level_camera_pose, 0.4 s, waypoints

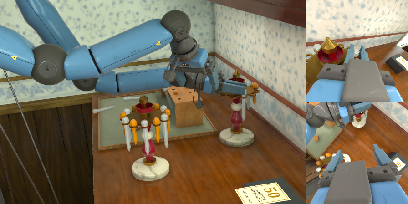R 105 336 998, 28 84 47, 86 0 -51, 94. L 265 417 1139, 92 17 -34, -35 -1 -94, 19. Base. Camera 637, -3 36 93, 100 8 0
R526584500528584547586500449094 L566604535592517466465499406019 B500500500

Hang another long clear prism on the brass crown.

L566606535592518466465500406035
